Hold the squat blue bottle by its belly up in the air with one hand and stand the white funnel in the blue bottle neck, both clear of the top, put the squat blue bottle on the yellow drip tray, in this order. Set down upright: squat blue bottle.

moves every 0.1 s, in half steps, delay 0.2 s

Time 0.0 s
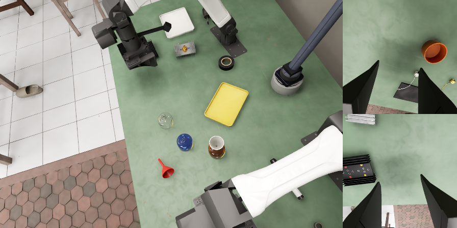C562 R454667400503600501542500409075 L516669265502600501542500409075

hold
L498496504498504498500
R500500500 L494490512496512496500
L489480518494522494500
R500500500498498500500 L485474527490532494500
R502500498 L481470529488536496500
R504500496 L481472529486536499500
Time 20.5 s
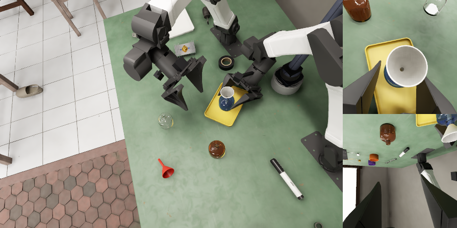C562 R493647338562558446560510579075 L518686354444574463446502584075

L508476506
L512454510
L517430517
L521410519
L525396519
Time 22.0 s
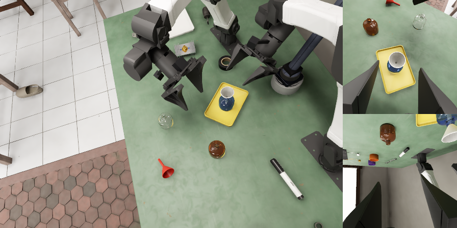C562 R493647338562558446560510579075 L525657359444573461446503584075

hold
hold
hold
hold
hold
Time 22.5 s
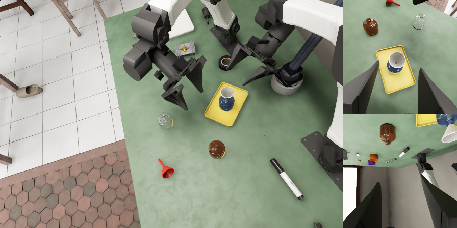C562 R493647338562558446560510579075 L525657359444573461446503584075

done
